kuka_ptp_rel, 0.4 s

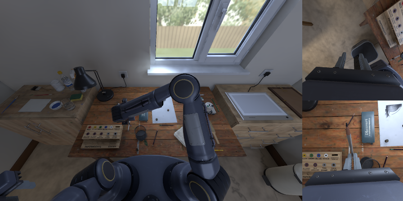R joints -33 59 31 97 -74 59 99, 396 158 172, 40 3 -92, 8 -100 0, 6. L joints 28 -35 -42 120 -32 70 -12, 27 469 284, 0 0 -100, 76 -65 0, 40. Torso joints 521. Base. Head 0 50. Camera 48 2 780, 64 0 -77, 0 -100 0

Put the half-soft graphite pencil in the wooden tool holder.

R: PTP_REL {A1 -12.05, A2 14.09, A3 -0.01, A4 -20.89, A5 2.44, A6 7.08, A7 1.15}
R: GRIP(0.0)
L: PTP_REL {A1 0.10, A2 -0.11, A3 0.19, A4 0.02, A5 0.00, A6 0.12, A7 0.05}
